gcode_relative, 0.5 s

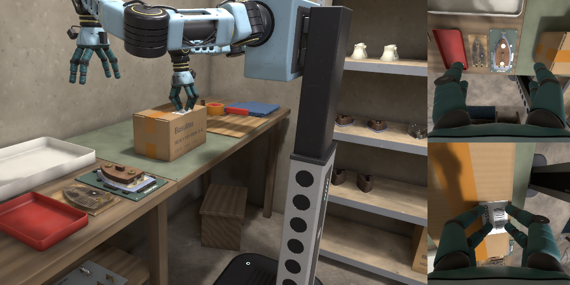R 394 27 180, -13 0 -99, -99 -1 13, 32, tips 17 -30 133, 19 18 131, -19 18 131, -19 -19 131. L 453 394 329, 0 0 -100, 2 -100 0, 112, tips 19 65 131, 19 -66 131, -19 -65 131, -19 66 131. Base. Camera -299 1062 472, 45 -83 -33, -87 -49 3

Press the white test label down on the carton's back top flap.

T1 G91 G1 X-20.4 Y-0.3 Z0.6 A0.0 B0.0 C0.0 S12.3
T1 M100 (thumb) 1.0 15.3 -4.3
T2 G91 G1 X-0.1 Y-0.3 Z0.2
M100 (base) 0.3 0.1 0.0
